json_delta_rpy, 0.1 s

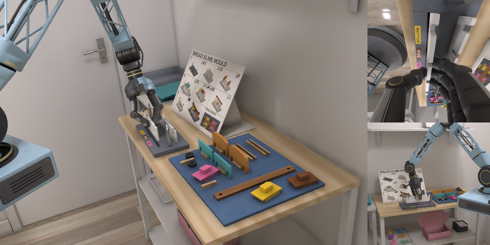R 665 10 91, -10 -31 -95, 84 -53 9, 2, tips 0 -15 175, 30 11 178, 0 11 178, -30 10 178. Camera -215 -858 633, 71 57 -42, 58 -81 -11

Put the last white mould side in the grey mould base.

{"arm": {"position": {"x": 0.2, "y": -0.1, "z": -1.0}, "grip": 0.00}}
